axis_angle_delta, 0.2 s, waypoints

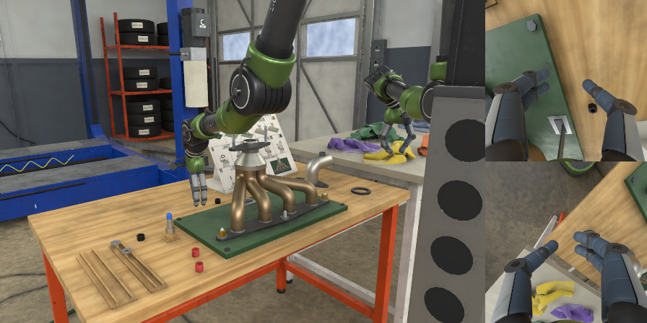R 285 -428 184, 1 -1 -100, 64 77 0, 23, tips 0 -21 145, 12 19 146, -12 20 147. L 615 149 54, -9 3 -100, 94 -32 -9, 50, tips 0 34 146, 12 -33 147, -12 -33 147. Base. Camera -321 698 453, 76 -60 -25, -62 -78 -1

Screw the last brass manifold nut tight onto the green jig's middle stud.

right position: 0.1 0.0 0.0; rotation: 0.17 0.98 0.05 0.2; thumb: 0.0 0.0 -0.1; index: 0.0 0.0 0.0; middle: 0.0 0.0 0.0
left position: 0.1 0.0 0.0; rotation: 0.32 0.95 0.04 0.1; gripper: 5.0; thumb: 0.0 0.0 0.0; index: 0.0 -0.1 0.0; middle: 0.0 0.0 0.0
base: 2.8 -1.6 0.0
